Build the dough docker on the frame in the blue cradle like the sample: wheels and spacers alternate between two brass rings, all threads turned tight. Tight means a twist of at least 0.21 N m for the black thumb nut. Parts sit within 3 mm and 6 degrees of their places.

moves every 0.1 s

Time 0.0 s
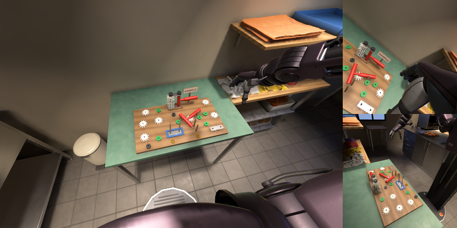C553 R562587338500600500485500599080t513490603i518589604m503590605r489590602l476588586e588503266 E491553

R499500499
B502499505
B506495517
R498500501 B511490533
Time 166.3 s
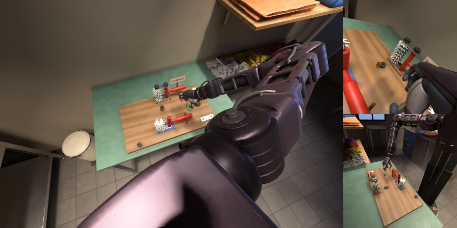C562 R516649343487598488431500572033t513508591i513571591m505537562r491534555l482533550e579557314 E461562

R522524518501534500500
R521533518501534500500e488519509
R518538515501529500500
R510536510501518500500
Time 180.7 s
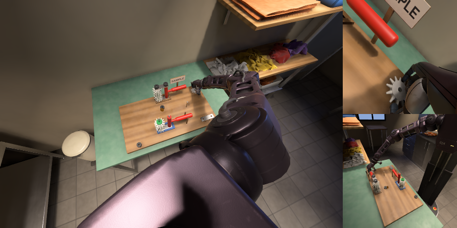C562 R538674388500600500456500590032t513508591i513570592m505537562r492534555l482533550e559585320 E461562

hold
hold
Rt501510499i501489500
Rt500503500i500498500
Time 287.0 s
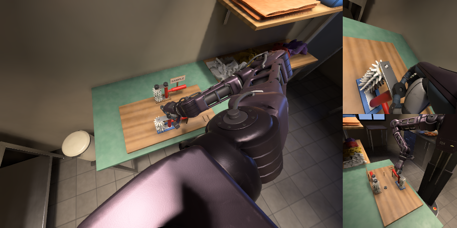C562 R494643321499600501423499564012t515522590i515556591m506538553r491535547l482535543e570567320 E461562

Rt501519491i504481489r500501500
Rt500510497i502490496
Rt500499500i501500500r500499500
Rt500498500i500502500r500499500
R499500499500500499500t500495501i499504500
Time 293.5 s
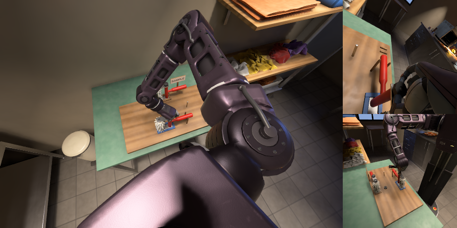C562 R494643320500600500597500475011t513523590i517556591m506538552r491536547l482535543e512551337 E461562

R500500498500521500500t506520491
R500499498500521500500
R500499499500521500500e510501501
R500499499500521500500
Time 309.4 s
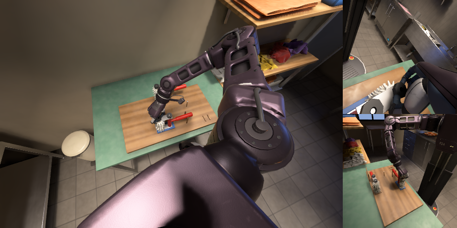C562 R480641316501600500430500429012t514522591i515556591m506537553r492534548l482534544e547559334 E461562

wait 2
Rt501505498i501495498
Rt499500500i500499500
Rt500498500i500502500
Rt499495501i499504500
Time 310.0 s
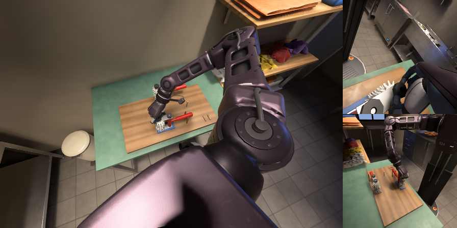C562 R480641316500600500430500428014t514521591i515557592m506538553r491535548l482534543e547559334 E461562

Rt499494500i499506500m500499502r500500502l500500501
Rm500499506r500499504l501498502
Rt500499499i500502500m500498506r500499502l500499504
Rm500500505r500500505
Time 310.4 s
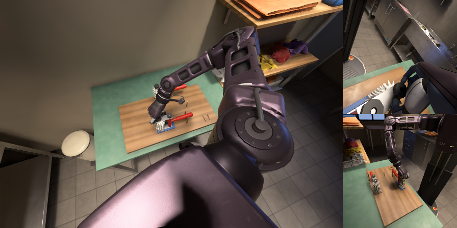C562 R480641316500600500430500428021t513515591i514563592m506536558r491534551l482533546e547559334 E461562

R500498499500497500500m500500504r500500504l500500502
R500494499500490500500t500501500l500500501
R499492499500477500500l500500501
R499492499500462500500r500500501l500500501e474499507
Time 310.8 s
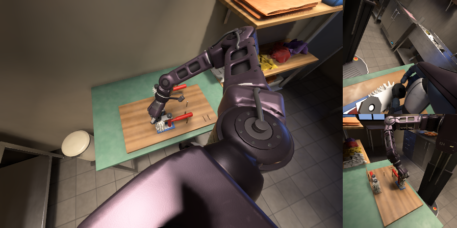C562 R480640316500600500441500419020t514516590i514562592m506536562r491534555l482533548e546559334 E461562

R499494498500450500500l501500501
R499496498500445500500l501500501
R499498498500444499500l501500501
R500499498500444499500l500500501e453498504
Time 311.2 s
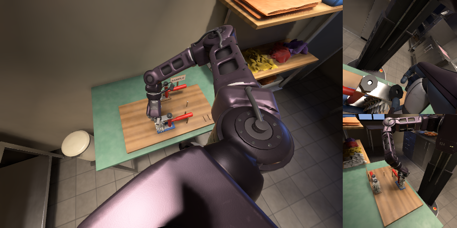C562 R480638315500600500507500400020t513517590i514562592m506536562r492534555l482533549e531560337 E461562

R500500498500444499500l500500501e451488502
R500500499501444500500e447481499
R500500499501445500500e446476495
R501502499501444499500e451482492
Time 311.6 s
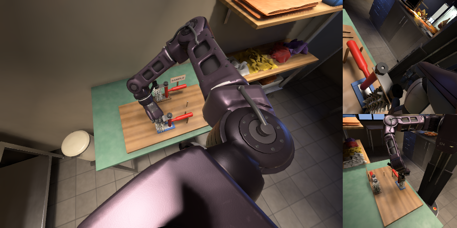C562 R480638315499600500573501431020t513517590i514562592m506536562r492534555l482533550e512554337 E461562

R501504500501444499500e456486490
R501507499500445499500e460488488
R501506499500456500500e470490490
R500503499500476500500
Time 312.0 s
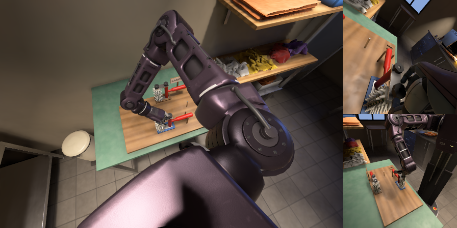C562 R481642315500600500600500497020t513517590i514562592m506536562r492534555l482533550e497550333 E461562

hold
R500500499
hold
hold
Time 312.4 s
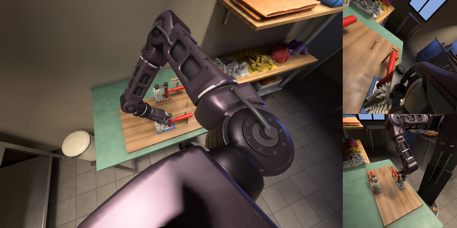C562 R481642316500600500600500503020t513517590i514562592m506536562r492534555l482533550e495550333 E461562

hold
R500500498500501500500t501505500i500495500
R500501498500502500500
Ri500495500
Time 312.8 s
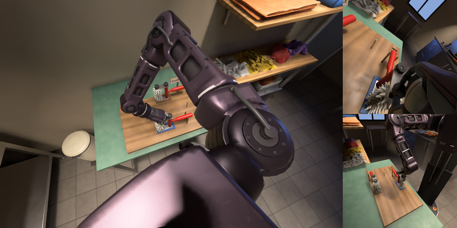C562 R481642315500600500600500502016t514519590i514560592m506536562r492534555l482533550e496550333 E461562

Rt500497500i501495500
R500500499t500499500i501498499
R500500499501504500500t500504498i501495497m500500499r500500498l500500499
R499500499501522500500t500509497i501492496m500500497l501500498
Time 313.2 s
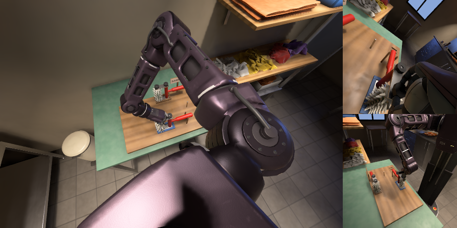C562 R481643315500600500600500500014t514519590i515556591m506536562r492534555l482533550e496550333 E461562

R499500499500542500500t500509497i501492496r500500497
R499500499500554500500t501509497i501490496m500500497l501500498e528506509
R499499499500557500500m500500497r500500498l500500498
R499499498500558500500i502490497r500500498l500500498
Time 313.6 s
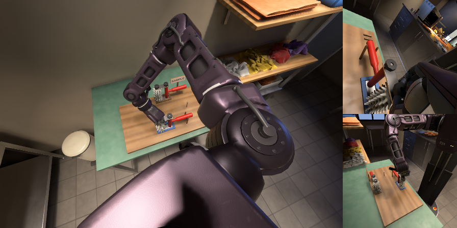C562 R481642315500600501580500440011t513522590i514556591m506536558r492534552l482533547e505553336 E461562

R499500498500559500500m500500497r500500498l500500498e551513508
R499500499500558500500r500500498e557518504
R500500499500558501500m500500498r500500498l500501498e562519500
R500500500500558501500
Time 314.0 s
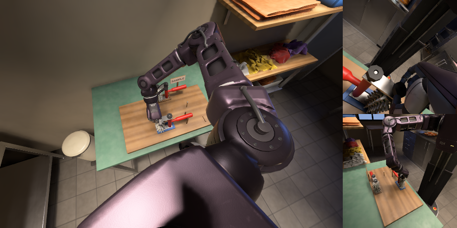C562 R480643315501600500514500401011t514522590i515556592m506536555r492533550l482533545e525559337 E461562

R500500499500558501500
R500500499500558500500t502508497i501489495m500501499r500501499l500501499
R500500498500554500500
R500500498500537501500
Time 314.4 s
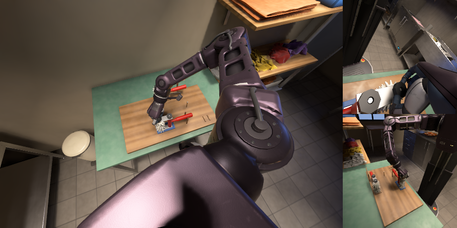C562 R480643316501600500440501420012t514522590i514556591m506537553r492534548l482535543e544560335 E461562

R499499498
Ri502490496r500501499
hold
hold
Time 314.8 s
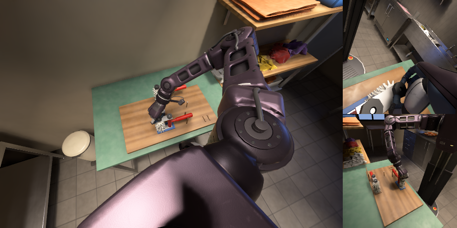C562 R480643316500600500430500429012t515522590i515556591m506537553r492535548l482535543e547559334 E461562

hold
Rt500504499i500494498
Rt499500500i500499500
Rt500498500i500502500
Rt500496500i500504500
Rt500494501i500506500m500500502r500500501l500500501
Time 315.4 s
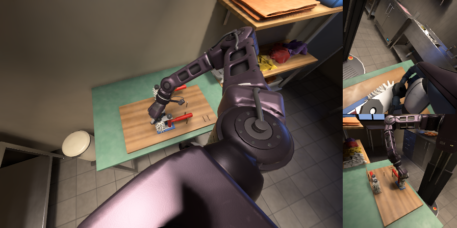C562 R480643316500600500430500428017t514518591i514559592m506537553r492535548l482535543e547559334 E461562

Rt499495500i499505500m500500505r500498503l500499503
R500500499t499498499r500499505l500499502
Rt500501499i500500499m500500505r500499503l501499504
R500498499500497500500m500499504r500500502
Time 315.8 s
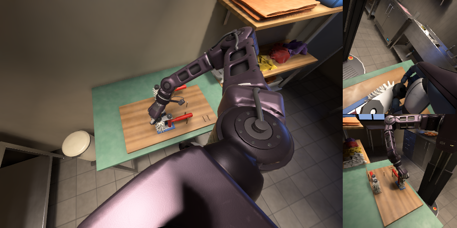C562 R480643316500600500430500428021t514516590i514562591m506537559r492534552l482533547e547559334 E461562

R500495499500490500500t500501500m500499503r500500502l500499503
R499492499501477499500l500499502
R499492498501461499500m500500501r500500502
R499494498500450500500r500500502
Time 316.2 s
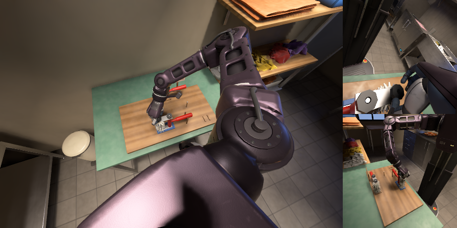C562 R480640315500600501461501408020t514516590i514562591m506536562r492534554l482532549e542560335 E461562

R499497498499445500500e459503507
R500498499500444499500
R500499499500444499500e453497504
R500500498500445499500e451493501
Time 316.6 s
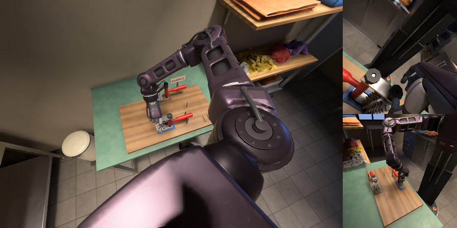C562 R480639315500600500534500406020t514516590i514562591m506536562r492534555l482532550e526560337 E461562

R500500498500444500500e449482499
R500500499501444500500e449479496
R501502500501445499500e451480492
R501504500501445499500
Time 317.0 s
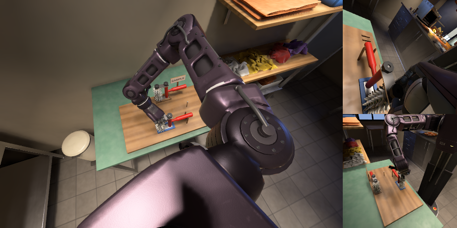C562 R481641315500600500589500455020t514516590i514562591m506536562r492534555l482532550e507554336 E461562

R500506499501444500500e458487488
R500507498500456500500e467490489
R500503499500476499500e481492493
R500500499500493500500
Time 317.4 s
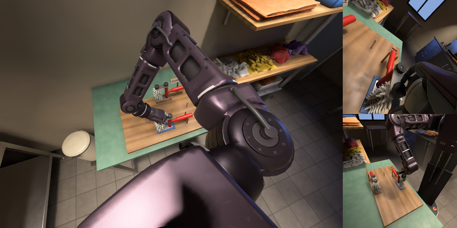C562 R481642315500600500600500503020t514516590i514562591m506536562r492534555l482532550e495549333 E461562

hold
hold
R500501499501502500500t501505500i500496501
hold
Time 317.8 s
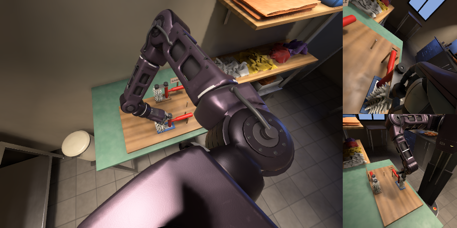C562 R481642315500600500600500502017t514519590i514560592m506536562r492534555l482532550e495549333 E461562

R500501499i500495500
R500500499500501500500t499500500i501495500
R501500499t499498500i500499500
R500500499500504500500t500502499i500497498m500500499r500500499l500501500
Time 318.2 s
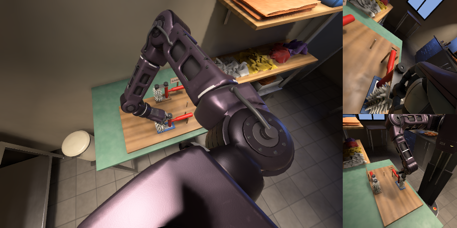C562 R481642316500600500600500501015t514519591i515557592m506536562r492534555l482532550e495549333 E461562

R500500498500522500500t501507498i501493497m500500497r500500497l500501498
R499500498500542500500t501509497i502491496l501500498e519505507
R499500499500555500500m500500497l501500498
R499500499500558500500t501510497i501490496m500500497r500500498l501500498
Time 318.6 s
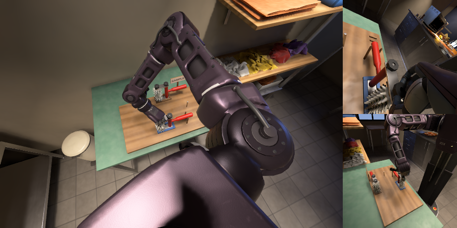C562 R481642315500600500585500448012t514521590i515555591m506536558r492534552l483533547e502551335 E461562

R499500499500558500500i501490496r500500498
R499500499500558500500m500500497r500500498l500500498e550516507
R500500499500558500500r500500498l500500498e558518504
R500500499500559501500
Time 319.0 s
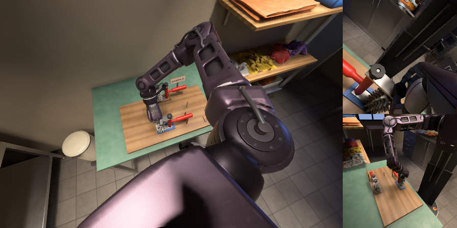C562 R480643315501600500523500403011t513522590i514556591m506536555r492533550l482533545e520558337 E461562

R500500499501558501500m500501498r500501498l500501498
R500499499501558501500
R500500499500558500500
R500500499500555501500e545502490
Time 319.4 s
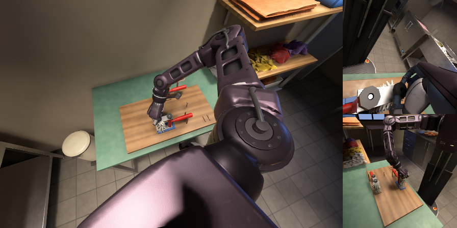C562 R480643316501600501448501415012t513522590i514556591m506537553r492534548l482534543e539559336 E461562

R500499499500536501500m500500499r499501499l500501499
R500499498500516501500
hold
hold
